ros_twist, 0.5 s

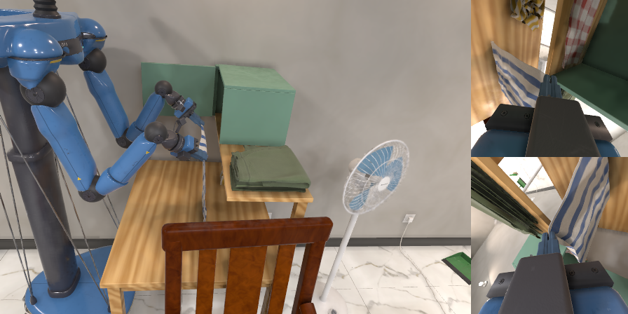R 559 -127 389, 72 39 -58, -70 40 -60, 2. L 550 148 412, 75 1 -66, 66 0 75, 2. Base. Camera 528 -1119 932, 14 87 -47, 99 -10 10

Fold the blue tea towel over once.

right_twist: {linear: {x: -0.118, y: -0.003, z: -0.105}, angular: {x: 0.00, y: 0.21, z: 0.13}}
right_gripper: {position: 0.000}
left_twist: {linear: {x: -0.117, y: 0.000, z: -0.108}, angular: {x: -0.01, y: 0.25, z: 0.00}}
left_gripper: {position: 0.000}
cmd_vel: {linear: {x: 0.000, y: 0.000}, angular: {z: 0.000}}
